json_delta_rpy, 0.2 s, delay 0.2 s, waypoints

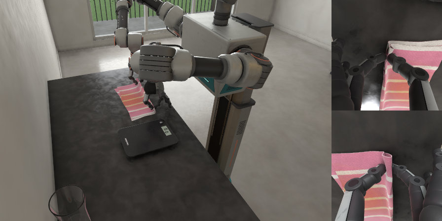R 331 -286 29, 0 -1 -100, -100 1 0, 0, tips 0 -9 145, 23 83 143, 0 8 148, -23 78 145. L 332 -39 28, 0 -1 -100, 100 0 0, 0, tips 0 10 145, 23 -77 146, 0 -8 147, -23 -78 145. Base. Camera 666 815 699, -34 -72 -60, -91 40 3

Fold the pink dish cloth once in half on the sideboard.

{"right": {"position": {"x": -0.5, "y": -0.4, "z": -0.4}, "thumb": {"thumb_x": 0.0, "thumb_y": 9.9, "thumb_z": -3.6}, "index": {"index_x": 0.0, "index_y": -0.3, "index_z": 0.1}, "middle": {"middle_x": 0.0, "middle_y": -16.5, "middle_z": -8.0}, "ring": {"ring_x": 0.0, "ring_y": -0.1, "ring_z": 0.0}}, "left": {"position": {"x": 0.1, "y": 0.5, "z": 0.1}, "rotation": {"roll": -0.1, "pitch": 0.0, "yaw": 0.0}, "grip": 0.01, "thumb": {"thumb_x": 0.0, "thumb_y": -9.9, "thumb_z": -4.2}, "index": {"index_x": 0.0, "index_y": 0.1, "index_z": 0.0}, "middle": {"middle_x": 0.0, "middle_y": 14.5, "middle_z": -6.1}, "ring": {"ring_x": 0.0, "ring_y": -0.8, "ring_z": 0.1}}, "base": {"forward": 0.0, "left": 0.6, "turn_left": 0.0}}
